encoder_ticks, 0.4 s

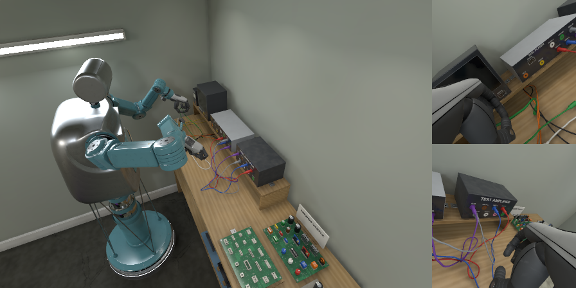R joints 118 45 -111 135 65 -99 147, 437 -220 1023, 17 12 -98, 58 -82 0, 11, tips 17 28 106, 18 66 108, 7 43 74. L joints 42 34 -17 125 38 -101 37, 498 219 1017, 5 -14 -99, -100 4 -5, 0, tips 18 -38 106, 19 -51 108, 7 -45 62. Torso joints 305. Base. Camera 219 -1002 1743, 29 73 -62, 92 -40 -4
3394,2560,781,3584,2792,923,3720,11,17,28,106,18,66,108,7,43,74,2527,2435,1852,3465,2484,904,2471,0,18,-38,106,19,-51,108,7,-45,62,305,0,0,2048

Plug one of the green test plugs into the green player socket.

3394,2560,780,3584,2791,923,3720,12,17,28,106,18,66,108,7,43,73,2458,2453,1864,3521,2473,919,2487,0,18,-44,103,20,-44,104,7,-45,63,305,0,0,2048
